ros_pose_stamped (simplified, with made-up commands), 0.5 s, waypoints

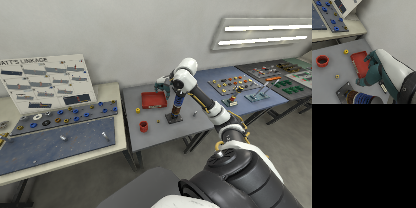R 464 -335 226, -1 0 -100, 97 26 -1, 44, tips 15 5 125, 15 86 125, 6 44 73, -10 40 66, -21 39 59. Base. Head -32 43. Camera 104 -49 636, 56 -39 -74, -53 -85 5
pose: {position: {x: 0.4643, y: -0.3349, z: 0.2262}, orientation: {x: -0.610, y: -0.793, z: 0.001, w: 0.003}}
gripper: {position: 0.0444}
thumb: {thumb_x: 0.0150, thumb_y: 0.0055, thumb_z: 0.1249}
index: {index_x: 0.0153, index_y: 0.0862, index_z: 0.1255}
middle: {middle_x: 0.0060, middle_y: 0.0436, middle_z: 0.0734}
ring: {ring_x: -0.0097, ring_y: 0.0405, ring_z: 0.0657}
little: {little_x: -0.0213, little_y: 0.0391, little_z: 0.0588}
base: {forward: 0.0000, left: 0.0000, turn_left: 0.000}
head: {pan: -0.560, tilt: 0.749}

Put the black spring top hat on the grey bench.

pose: {position: {x: 0.4871, y: -0.4047, z: 0.2859}, orientation: {x: -0.501, y: -0.859, z: -0.039, w: 0.100}}
gripper: {position: 0.0480}
thumb: {thumb_x: 0.0150, thumb_y: 0.0037, thumb_z: 0.1249}
index: {index_x: 0.0154, index_y: 0.0900, index_z: 0.1254}
middle: {middle_x: 0.0060, middle_y: 0.0436, middle_z: 0.0737}
ring: {ring_x: -0.0097, ring_y: 0.0404, ring_z: 0.0666}
little: {little_x: -0.0211, little_y: 0.0385, little_z: 0.0591}
head: {pan: -0.558, tilt: 0.749}
